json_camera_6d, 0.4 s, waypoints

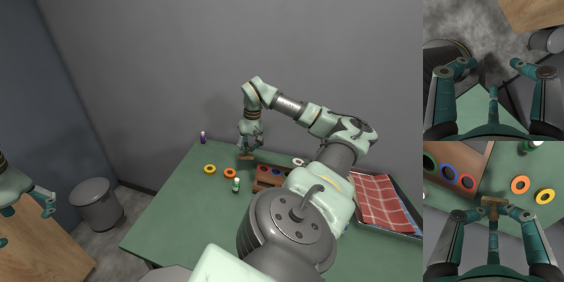R 148 28 671, 4 78 63, -92 -22 33, 16, tips 0 -15 146, 14 8 146, -15 9 146. L -423 176 360, -20 83 53, -88 -38 26, 67, tips 0 41 146, 36 -21 147, -36 -21 146. Base. Head -60 34. Camera 533, 0 -82 -57
{"right": {"position": [0.148, 0.028, 0.671], "rotation": [-0.389, 0.593, -0.705, -0.920, -0.216, 0.326], "gripper": 0.016, "thumb": [0.000, -0.015, 0.146], "index": [0.014, 0.008, 0.146], "middle": [-0.015, 0.009, 0.146]}, "left": {"position": [-0.423, 0.176, 0.360], "rotation": [-0.420, 0.411, -0.809, -0.885, -0.384, 0.264], "gripper": 0.067, "thumb": [0.000, 0.041, 0.146], "index": [0.036, -0.021, 0.147], "middle": [-0.036, -0.021, 0.146]}, "base": [0.000, 0.000, 0.000], "head": [-1.052, 0.601]}

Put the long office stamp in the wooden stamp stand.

{"right": {"position": [0.199, 0.072, 0.617], "rotation": [-0.621, 0.510, -0.595, -0.782, -0.346, 0.519], "gripper": 0.001, "thumb": [0.000, -0.009, 0.143], "index": [0.007, 0.004, 0.143], "middle": [-0.007, 0.004, 0.142]}, "left": {"position": [-0.423, 0.176, 0.360], "rotation": [-0.420, 0.411, -0.809, -0.885, -0.384, 0.264], "gripper": 0.067, "thumb": [0.000, 0.042, 0.146], "index": [0.036, -0.021, 0.147], "middle": [-0.036, -0.021, 0.146]}, "base": [0.000, 0.000, 0.000], "head": [-1.052, 0.601]}
